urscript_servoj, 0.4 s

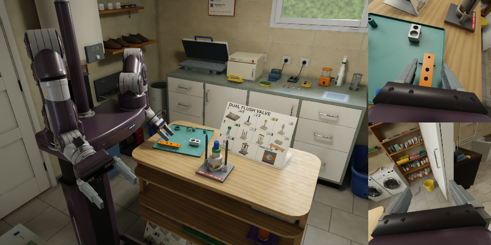R joints 31 -5 45 127 -24 -60 -169, 446 -332 1277, 94 -16 -31, -20 -98 -10, 94. L joints 121 56 62 54 63 50 9, 54 496 910, 72 12 -69, 17 -99 0, 60. Torso joints 922. Base. Camera 874 -706 1746, -45 77 -45, 86 50 -1
servoj([0.5464, -0.0899, 0.7906, 2.2184, -0.4141, -1.0513, -2.9469]) # right
rq_move(0) # right
servoj([2.1065, 0.9798, 1.0875, 0.9418, 1.0957, 0.8698, 0.1593]) # left
rq_move(91) # left
set_torso([0.922])
set_base([0.000, 0.000, 0.0000])

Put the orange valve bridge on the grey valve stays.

servoj([2.1086, 1.1336, 1.0339, 0.8413, 1.0901, 0.8584, 0.1623]) # left
